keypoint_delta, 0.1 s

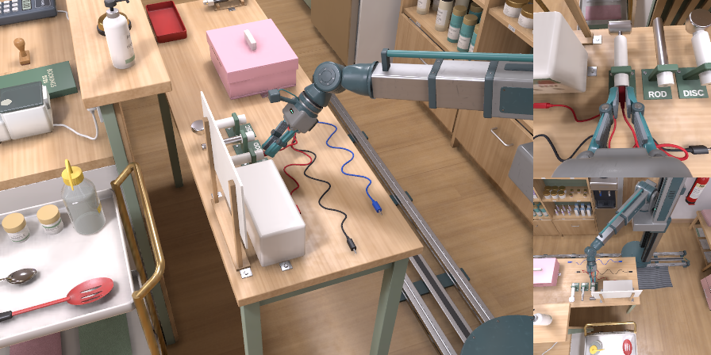R -19 930 1081, -65 73 -21, -31 0 95, 11. Camera 988, -2 69 72, 100 3 0

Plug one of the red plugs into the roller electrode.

R503499501507502487498502516
